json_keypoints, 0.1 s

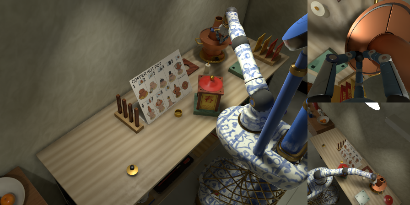R 599 -453 195, 20 -14 -97, 44 -87 21, 18, tips 0 -16 146, 15 10 146, -14 10 146. Base. Camera -229 1053 1339, 48 -48 -73, -71 -70 0
{"arm": {"points": [574.8, -437.0, 311.9, 590.6, -436.6, 191.4, 607.3, -469.9, 199.5], "thumb": [0.0, -16.2, 145.5], "index": [15.3, 10.3, 145.9], "middle": [-13.6, 9.7, 146.2]}, "base": [0.0, 0.0, 0.000]}

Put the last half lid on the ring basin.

{"arm": {"points": [574.8, -437.1, 313.0, 590.4, -436.0, 192.4, 607.6, -470.6, 200.8], "thumb": [0.0, -16.6, 145.1], "index": [16.3, 10.8, 145.5], "middle": [-14.7, 10.2, 145.7]}}
